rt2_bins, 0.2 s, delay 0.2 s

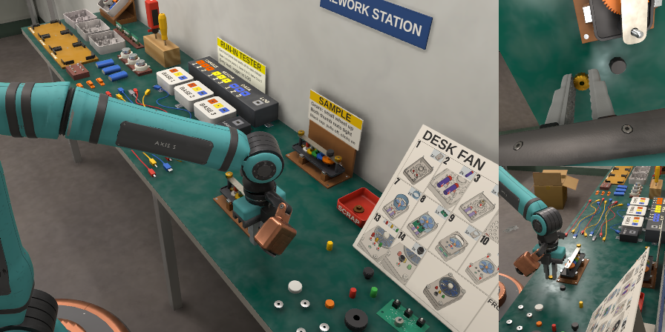R 492 -376 849, 0 0 -100, 97 -25 0, 17. Camera -124 -869 1639, 61 52 -60, 64 -76 0

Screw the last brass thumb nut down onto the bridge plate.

0 145 137 135 128 129 157 254
